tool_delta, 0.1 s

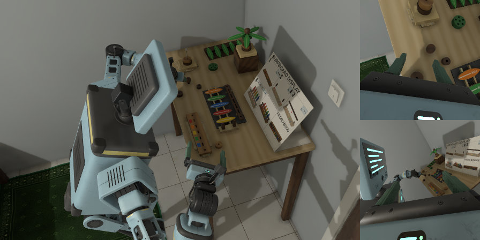R -5 943 701, 8 7 99, 92 39 -10, 110. L -138 1298 1484, 19 77 61, 96 -1 -28, 68. Base. Camera 1379, -7 74 67, 99 10 0

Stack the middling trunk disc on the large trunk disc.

R500500500500500500500 L455506484505499496500 B500500500
